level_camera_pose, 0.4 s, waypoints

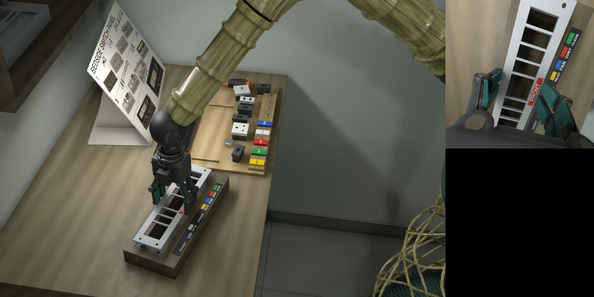R -119 1007 970, 0 100 0, 92 0 -38, 74. Base. Camera 1868, 0 65 76, 100 0 0
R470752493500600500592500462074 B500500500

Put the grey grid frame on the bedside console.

R470753493500600500592500462064
